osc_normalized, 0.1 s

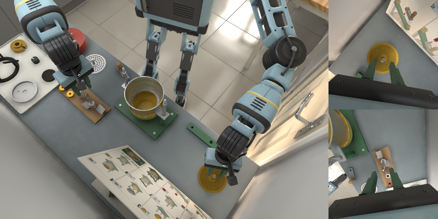R 523 -170 174, 0 0 -100, 90 -43 0, 35. L 625 365 55, 25 5 -97, 15 -99 -1, 35. Base. Camera 832 217 884, -42 -11 -90, -32 95 3

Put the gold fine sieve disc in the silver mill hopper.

[0.000, 0.000, 0.000, 0.000, 0.000, 0.000, 0.37, 0.016, -0.001, -0.053, -0.002, -0.011, 0.000, 0.37, 0.000, 0.000, 0.000]
